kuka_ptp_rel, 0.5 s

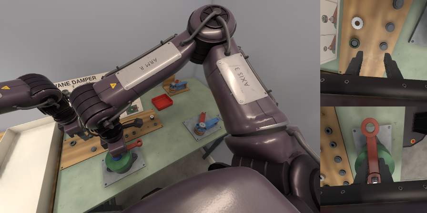R joints 120 9 -106 114 -68 23 106, 351 26 134, -1 0 -100, -100 0 1, 20. L joints 120 31 -127 96 -67 23 -109, 519 179 105, 0 0 -100, -99 -17 0, 43. Torso joints 728. Base. Camera 129 -34 572, 62 -30 -73, -44 -90 0

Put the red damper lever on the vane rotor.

R: PTP_REL {A1 -0.64, A2 -0.22, A3 -0.47, A4 -0.17, A5 0.26, A6 -0.74, A7 -0.09}
R: GRIP(0.0)
L: PTP_REL {A1 -0.02, A2 -0.03, A3 -0.01, A4 -0.07, A5 0.00, A6 0.03, A7 -0.03}
